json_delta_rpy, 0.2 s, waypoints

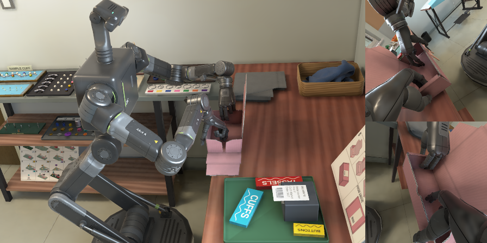R 399 31 29, -15 -15 -98, 74 64 -21, 91, tips 15 -4 125, 24 101 125, 6 103 125, -10 40 66, -21 39 59. L 444 205 39, 9 3 -100, -1 100 2, 5, tips 15 -37 123, 23 -57 124, 6 -56 123, -10 -44 55, -22 -42 51. Base. Camera 616 -1489 1083, -18 83 -52, 98 15 -10

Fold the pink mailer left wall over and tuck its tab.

{"right": {"position": {"x": -3.8, "y": -4.0, "z": -13.7}, "rotation": {"roll": -2.0, "pitch": 2.8, "yaw": -0.1}, "grip": 1.00, "thumb": {"thumb_x": 0.0, "thumb_y": -4.0, "thumb_z": 0.0}, "index": {"index_x": -0.2, "index_y": 0.7, "index_z": -0.7}, "middle": {"middle_x": 0.0, "middle_y": 4.7, "middle_z": 1.5}, "ring": {"ring_x": 0.0, "ring_y": 0.1, "ring_z": -0.4}, "little": {"little_x": 0.2, "little_y": 0.0, "little_z": 0.1}}, "left": {"position": {"x": 0.7, "y": 1.1, "z": -18.8}, "rotation": {"roll": 1.4, "pitch": 4.7, "yaw": 0.6}, "grip": 0.01, "thumb": {"thumb_x": 2.0, "thumb_y": -15.0, "thumb_z": -5.0}, "index": {"index_x": -1.0, "index_y": 4.0, "index_z": -1.0}, "middle": {"middle_x": 0.5, "middle_y": 5.9, "middle_z": -2.1}, "ring": {"ring_x": 0.0, "ring_y": 0.7, "ring_z": 1.5}, "little": {"little_x": 0.6, "little_y": -0.1, "little_z": 0.7}}, "base": {"forward": 0.1, "left": -0.1, "turn_left": 0.0}}
